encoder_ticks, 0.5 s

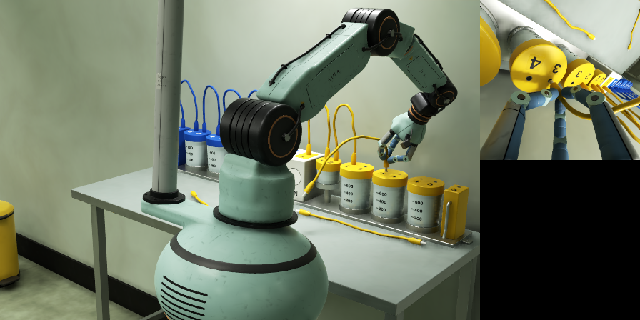R joints 4 53 66 40 62 -113, 649 89 184, 7 56 -83, 2 83 56, 7, tips 0 -12 144, 11 5 145, -10 6 145. Torso joints 315. Base. Camera -970 -802 676, 72 64 -27, 67 -75 0
2099,2650,2801,2504,2749,757,7,0,-12,144,11,5,145,-10,6,145,315,0,0,2048

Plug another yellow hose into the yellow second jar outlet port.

2106,2620,2827,2504,2756,754,17,0,7,132,-18,-10,123,18,-10,123,315,0,0,2048
